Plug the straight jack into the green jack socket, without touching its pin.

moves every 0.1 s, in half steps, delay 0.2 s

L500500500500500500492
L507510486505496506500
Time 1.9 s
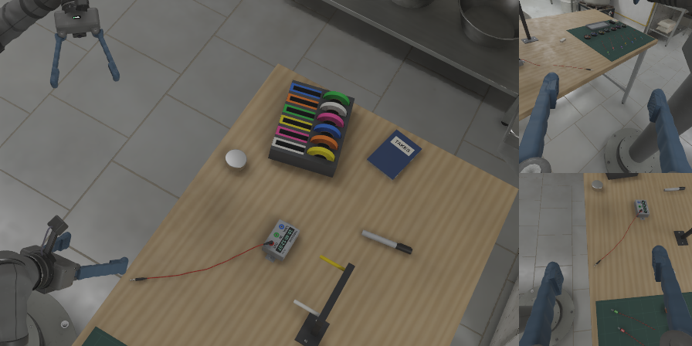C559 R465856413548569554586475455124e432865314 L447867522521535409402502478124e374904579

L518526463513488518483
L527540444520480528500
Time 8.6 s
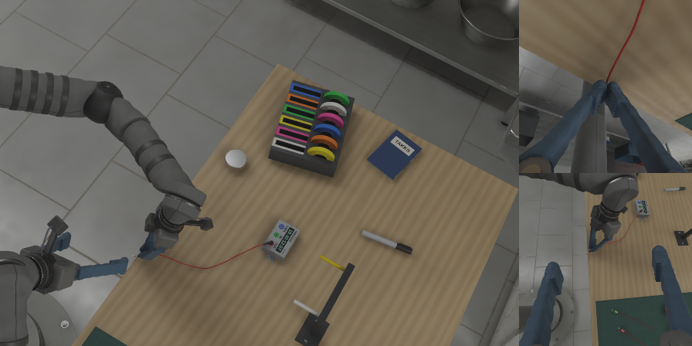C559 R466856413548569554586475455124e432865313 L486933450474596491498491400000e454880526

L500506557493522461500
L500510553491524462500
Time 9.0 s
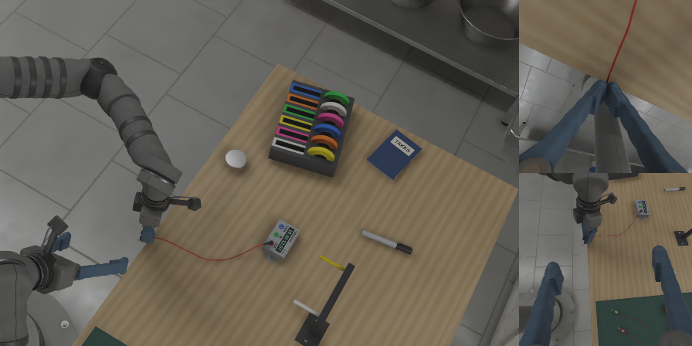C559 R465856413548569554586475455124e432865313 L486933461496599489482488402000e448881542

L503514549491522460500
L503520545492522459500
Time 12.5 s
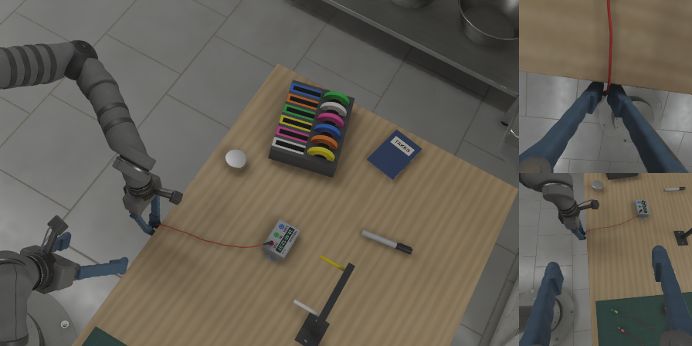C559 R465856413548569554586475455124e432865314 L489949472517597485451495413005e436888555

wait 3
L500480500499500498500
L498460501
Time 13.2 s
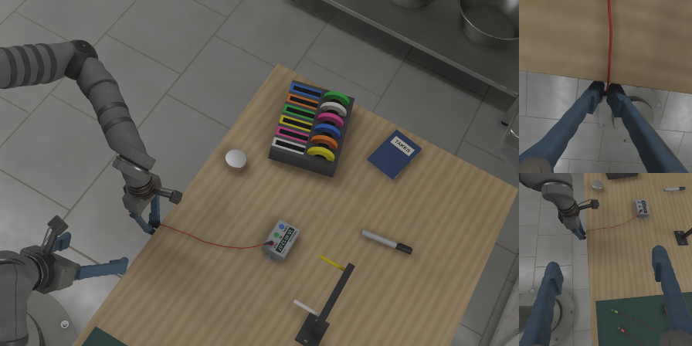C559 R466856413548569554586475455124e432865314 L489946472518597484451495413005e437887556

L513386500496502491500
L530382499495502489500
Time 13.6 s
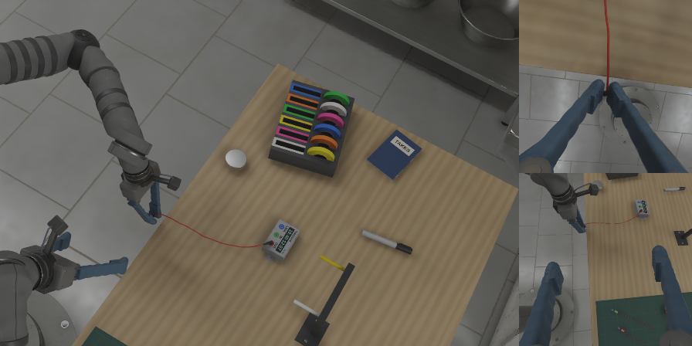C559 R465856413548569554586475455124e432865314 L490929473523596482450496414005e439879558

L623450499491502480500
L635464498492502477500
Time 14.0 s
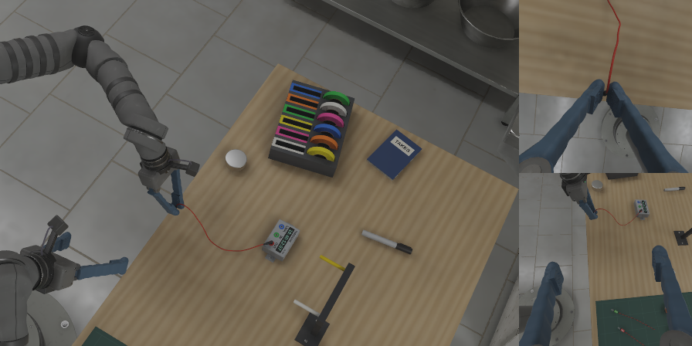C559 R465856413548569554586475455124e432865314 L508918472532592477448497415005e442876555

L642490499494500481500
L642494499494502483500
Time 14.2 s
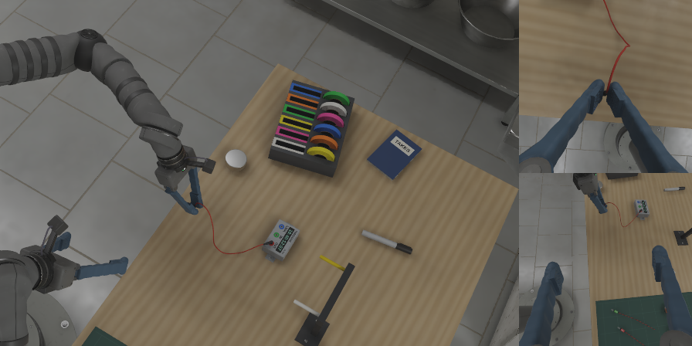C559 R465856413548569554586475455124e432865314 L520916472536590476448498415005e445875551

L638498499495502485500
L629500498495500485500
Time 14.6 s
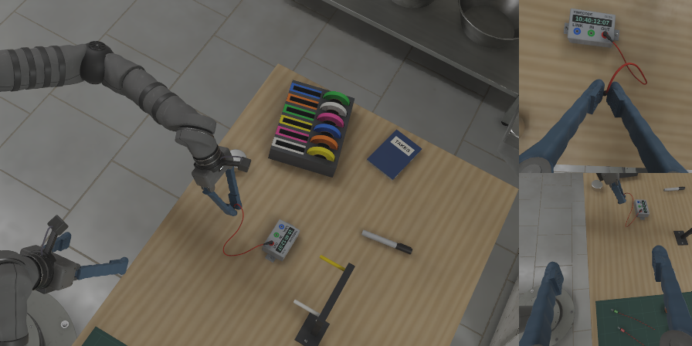C559 R466856413549569554586475455124e432865314 L543916472543586472447499415005e451874541

L553500500e513504466
hold
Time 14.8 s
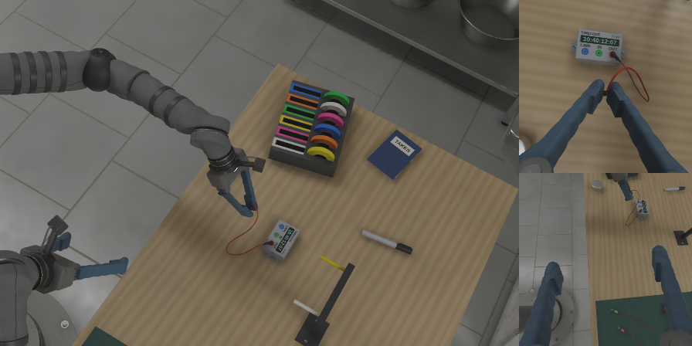C559 R466856413548569554586475455124e432865314 L551916472545584471447500415005e453874536

hold
L503502501499500498500
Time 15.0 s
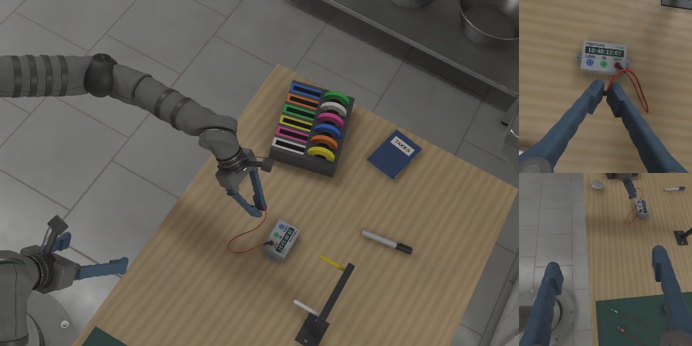C559 R466856413548569554586475455124e432865314 L554916472546584471447500415005e454874534

hold
hold
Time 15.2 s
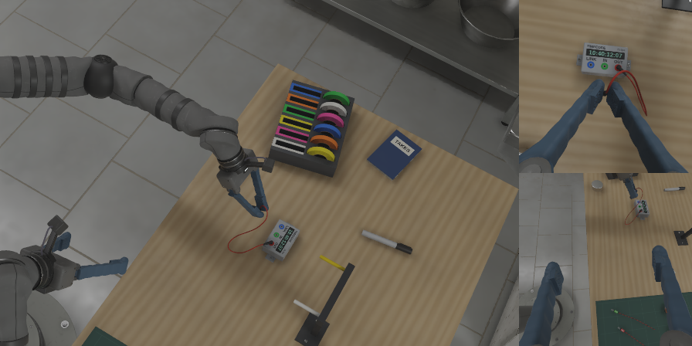C559 R465856413548569554586475455124e432865314 L554916472547584471447500415005e453875534

L500500500
hold
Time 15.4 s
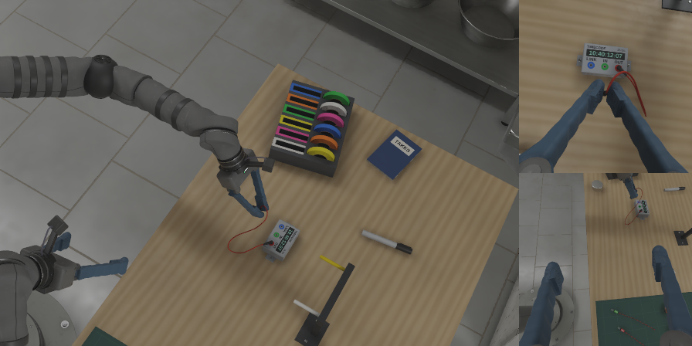C559 R466856413548569554586475455124e432865313 L554916472547583471447500415005e453875534

L516506491
L546518475
L565532464
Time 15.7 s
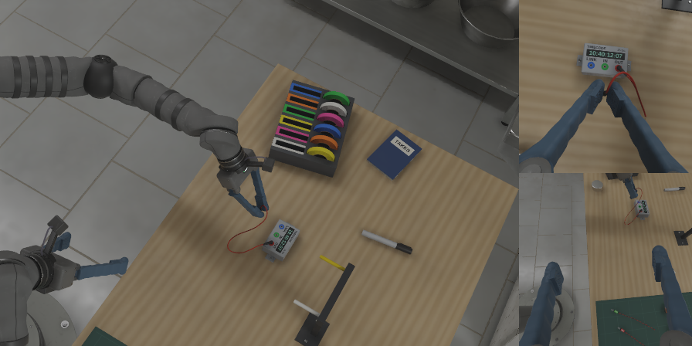C559 R465856413548569554586475455124e432865313 L555916472547583471447500415005e454875533

L568538460
L552540470502498499500
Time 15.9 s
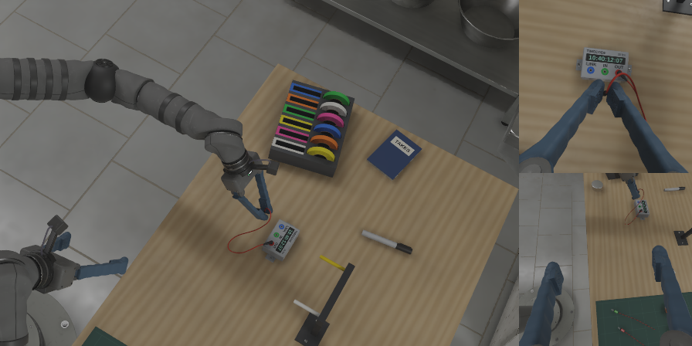C559 R466856413548569554586475455124e432865314 L560918469546584470446499416005e456874526

L531538481
L516530493
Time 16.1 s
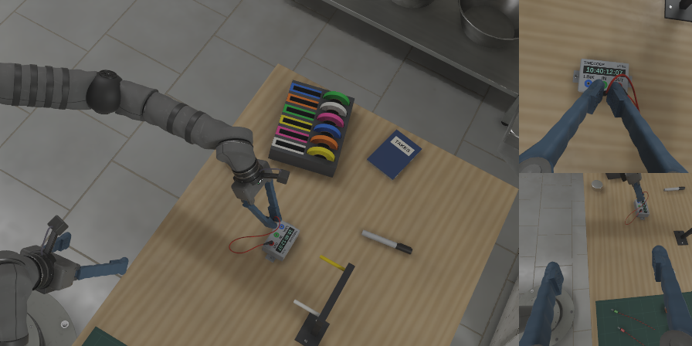C559 R465856413548569554586475455124e432865314 L565922466546584470446499416005e458872518

hold
L502508499
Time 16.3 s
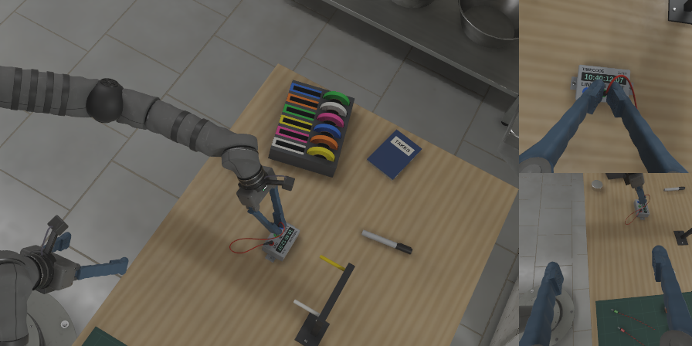C559 R465856413548569554586475455124e432865314 L566925465546584471447500415005e459872514

hold
hold
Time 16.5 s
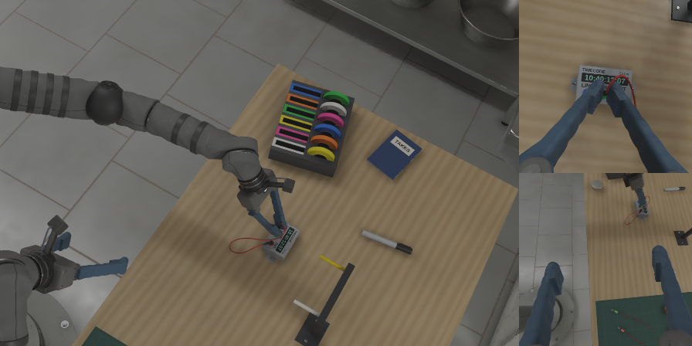C559 R466856413548569554586475455124e432865314 L567925465546584471447500415005e459873514

hold
L499504503
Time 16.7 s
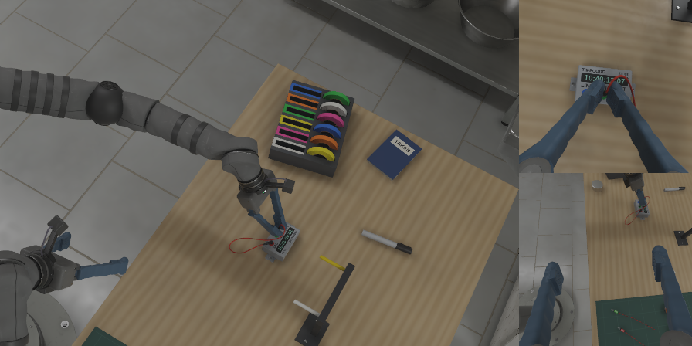C559 R466856413548569554586475455124e432865313 L567926465547584471447500415005e459873514

L499506503
L501508502
L500508500
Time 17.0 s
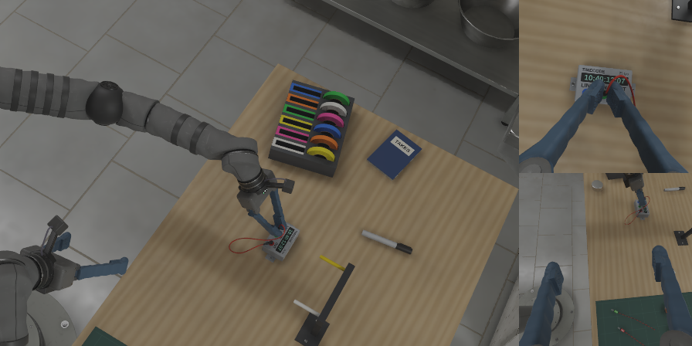C559 R465856413548569554586475455124e432865313 L567926465546584471447500415005e458873514

L500510500
L500510500
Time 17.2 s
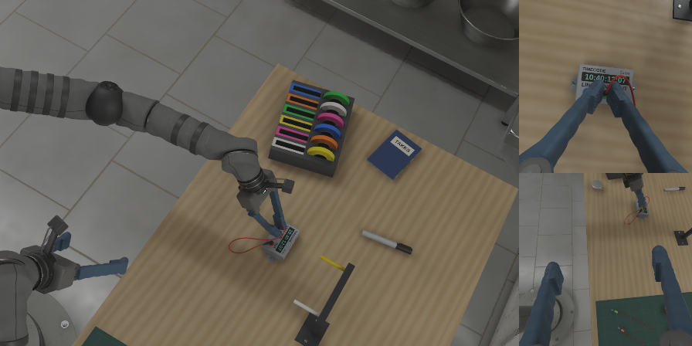C559 R466856413548569554586475455124e432865313 L567927465546584471447500415005e458873514

hold
hold
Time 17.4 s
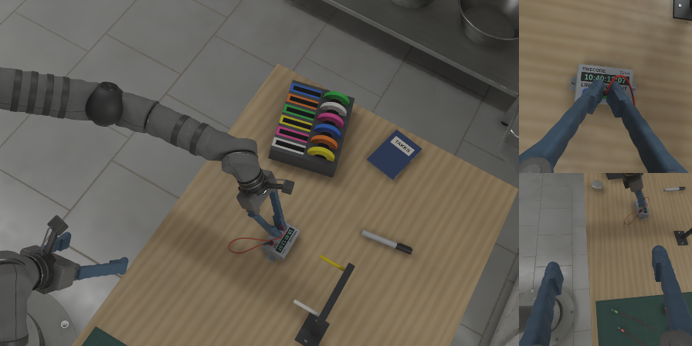C559 R465856413548569554586475455124e432865313 L567927465547584471447500415005e458874514

hold
L500510500
L500516500
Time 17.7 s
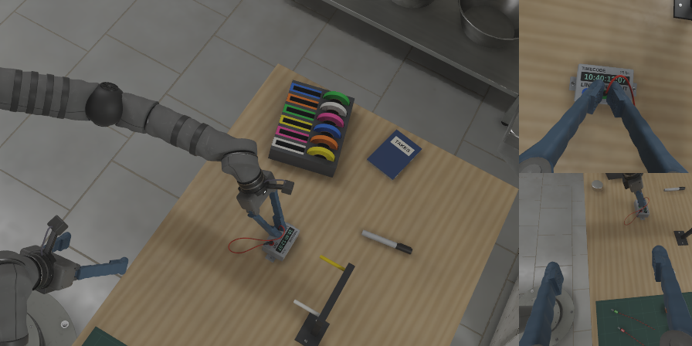C559 R465856413548569554586475455124e432865314 L567927465547584471447500415005e458874514

L500520500
L500524500
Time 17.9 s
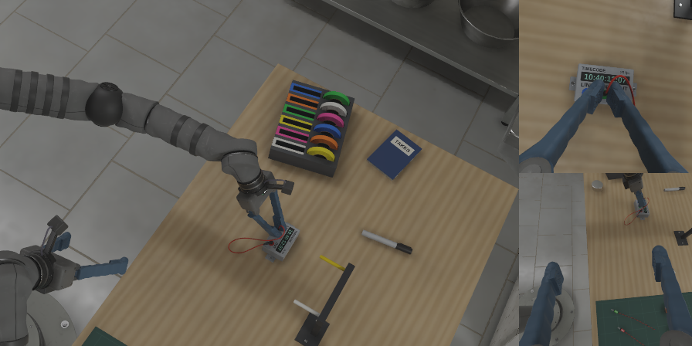C559 R465856413548569554586475455124e432865313 L567928465547584471447500415005e458874513

L500524500
L500528500
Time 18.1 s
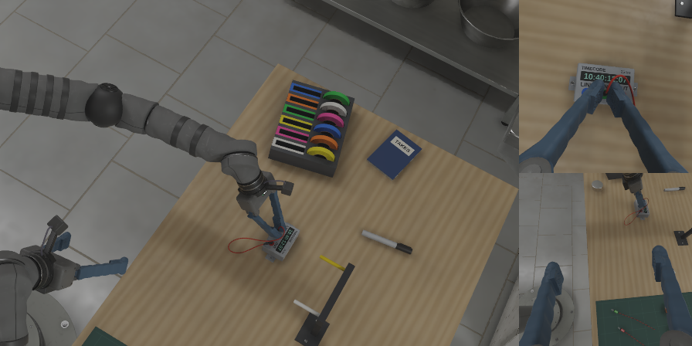C559 R465856413548569554586475455124e432865314 L567929465547583471447500415005e458874513

hold
hold
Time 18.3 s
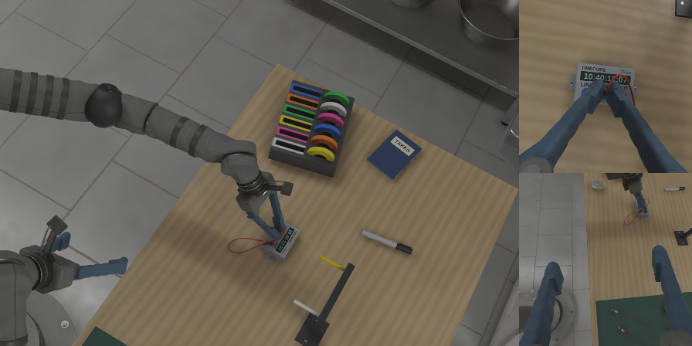C559 R465856413548569554586475455124e432865314 L567929465547583471447501415005e458875513

hold
L498508501
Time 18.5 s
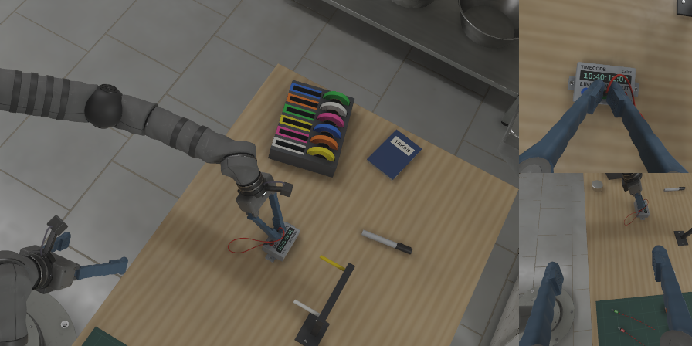C559 R465856413548569554586475455124e432865314 L567930465547583471447500415005e458875513

L498500501
L498498501
hold
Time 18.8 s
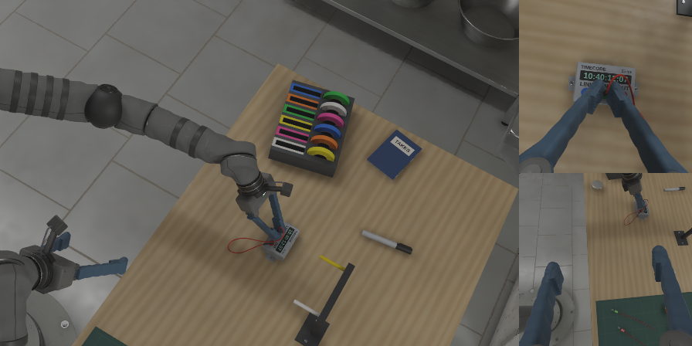C559 R465856413548569554586475455124e432865313 L567930465547583471447500415005e458875513

hold
hold
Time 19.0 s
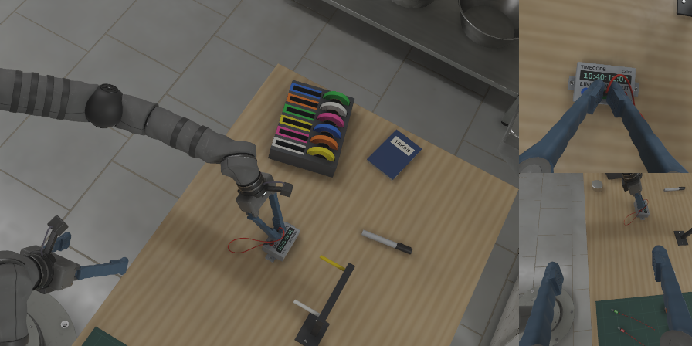C559 R466856413548569554586475455124e432865313 L567930465547584471447500415005e458875513

L500498500500500500510
L500498500500500500507
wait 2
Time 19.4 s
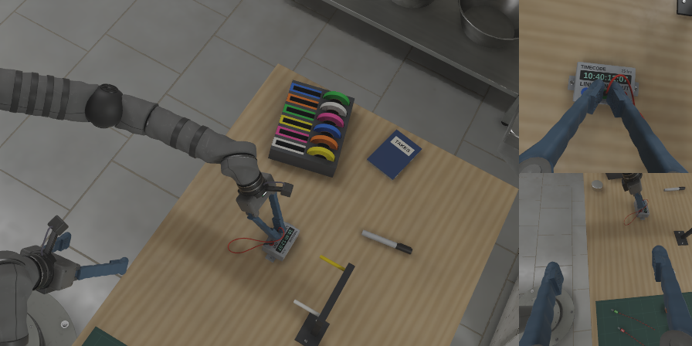C559 R466856413548569554586475455124e432865313 L567930465547584471447500415007e458875513

L496494502
L492482506
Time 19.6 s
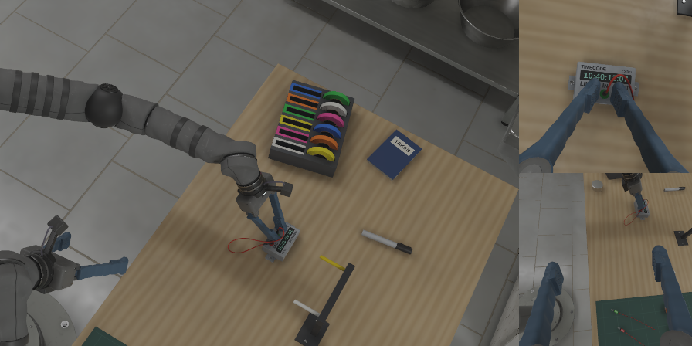C559 R466856413548569554586475455124e432865314 L567930465547584471447500415016e458875513

L485466511500500500504
L478448514
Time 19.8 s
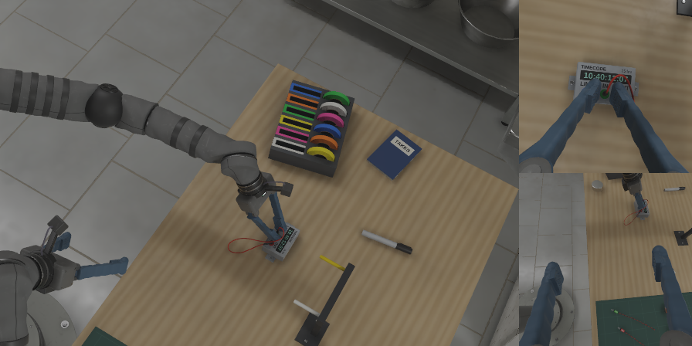C559 R466856413548569554586475455124e432865314 L566929465547584471447500415013e458875515

L473432517500500500516
L467420519
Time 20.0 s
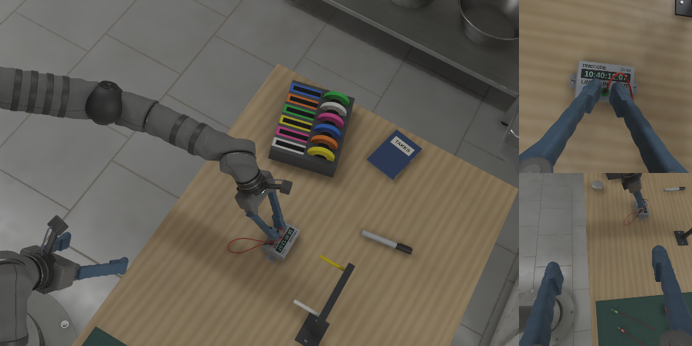C559 R466856413548569554586475455124e432865313 L565926466547583471447500415013e458874518

L467418519501500502507
L471424518
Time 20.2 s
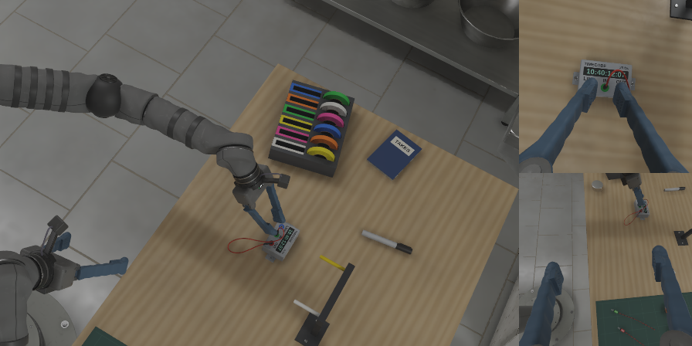C559 R465856413548569554586475455124e432865313 L563920468547583471447501415029e457873524

L477444513e497482528
L488468508
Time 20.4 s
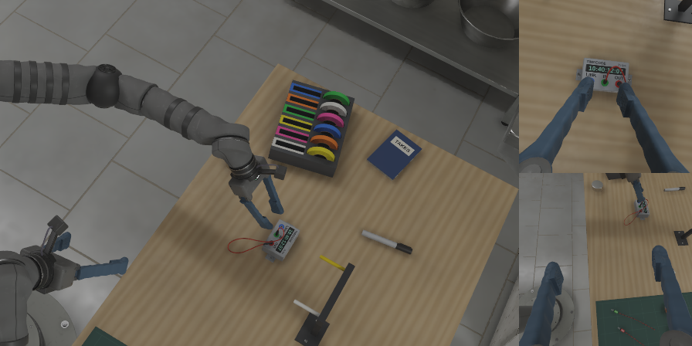C559 R465856413548569554586475455124e432865313 L560913469547583472447501415036e457870528

hold
hold
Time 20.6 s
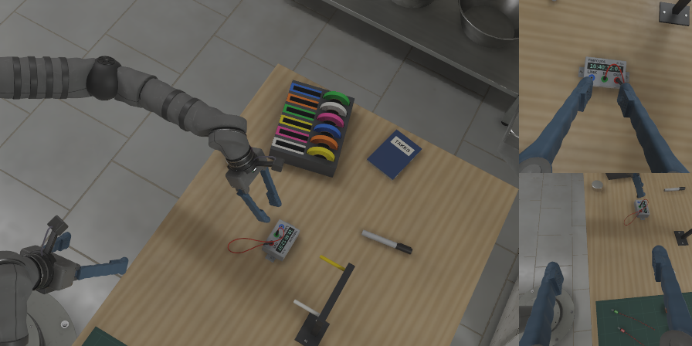C559 R465856413548569554586475455124e432865313 L558909470547584472447501415036e456869530

hold
hold
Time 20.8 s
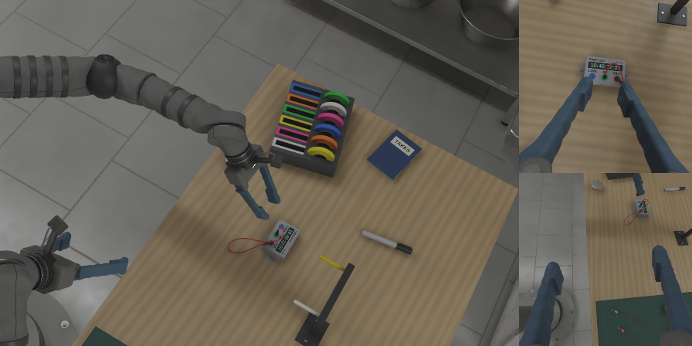C559 R466856413548569554586475455124e432865313 L558908471547584472447501415036e456869530

hold
hold
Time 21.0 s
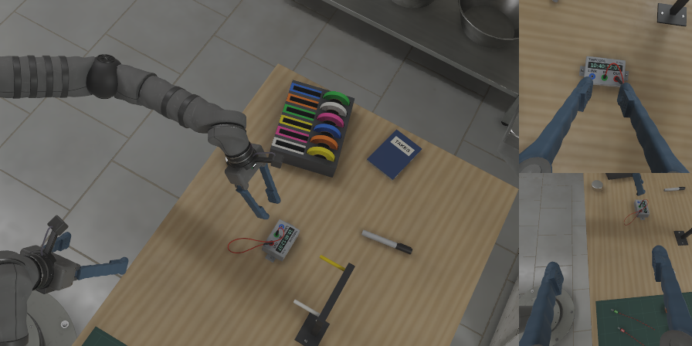C559 R465856413548569554586475455124e432865314 L558908471547584472447501415036e456869530

hold
hold
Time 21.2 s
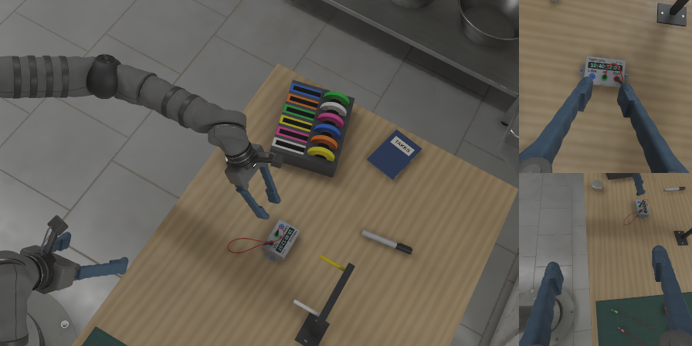C559 R465856413548569554586475455124e432865314 L558908471547584472447501415036e456869530

hold
hold
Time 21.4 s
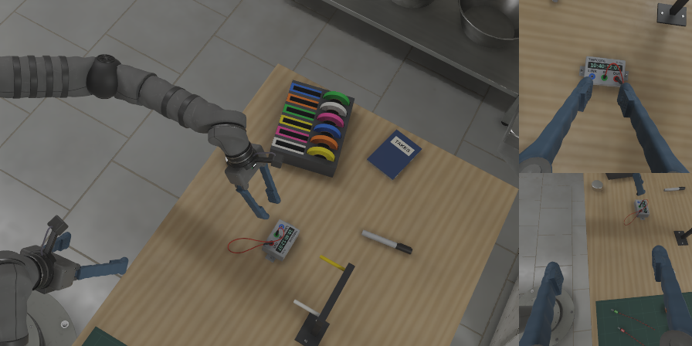C559 R465856413548569554586475455124e432865314 L558908471547584472447501415036e456869530

hold
hold
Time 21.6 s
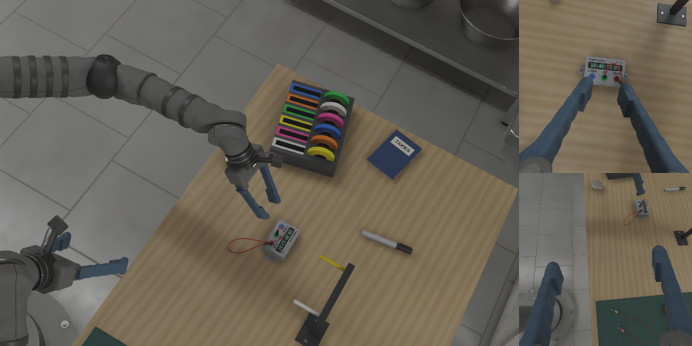C559 R465856413548569554586475455124e432865314 L558908471547584472447501415036e456869530

done
